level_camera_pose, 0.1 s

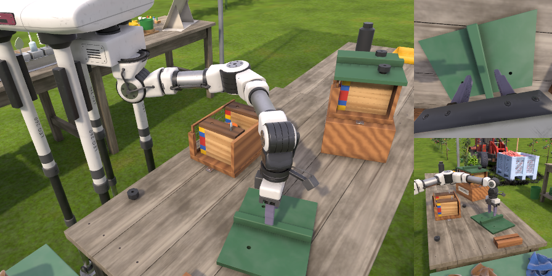R 136 597 587, 0 100 0, -37 0 -93, 50. Base. Camera 672, -3 53 85, 100 5 0
R534649397500600500463500407050 B500500500

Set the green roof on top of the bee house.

R534650397500600500463500407050
